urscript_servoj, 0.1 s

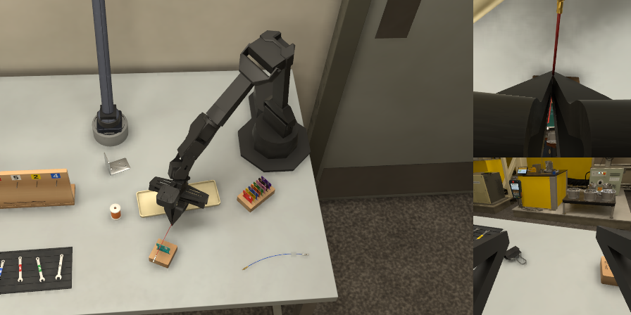R joints -85 -1 154 74 91 24, 267 -588 139, 93 35 -10, 35 -94 1, 66. L joints 56 7 124 -33 28 56, 332 162 45, 45 -20 -87, 45 89 3, 0. Camera 1200 125 1571, -57 12 -81, 10 99 7
servoj([-1.4818, -0.0091, 2.6921, 1.2874, 1.5964, 0.4269]) # right
rq_move(0) # right
servoj([0.9758, 0.1222, 2.1594, -0.5840, 0.4900, 0.9724]) # left
rq_move(255) # left

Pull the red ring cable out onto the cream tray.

servoj([0.9800, 0.1037, 2.1490, -0.4987, 0.5363, 0.9146]) # left
